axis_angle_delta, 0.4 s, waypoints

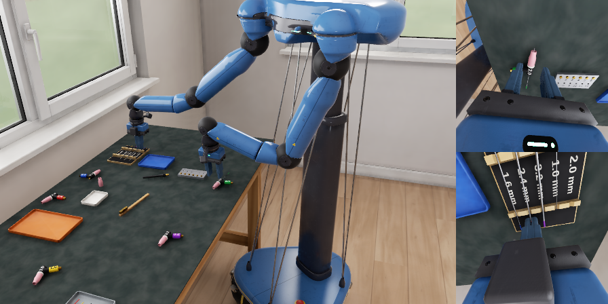R 460 -656 24, 1 0 -100, 63 -77 1, 1. L 323 -142 68, -14 -9 -99, 53 -85 0, 38. Base. Camera 1024 1186 897, -45 -78 -44, -86 51 -3

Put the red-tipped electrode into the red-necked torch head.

right position: 0.4 2.3 3.1; rotation: -0.27 -0.02 0.96 1.0; gripper: 0.0
base: 0.0 0.0 0.0
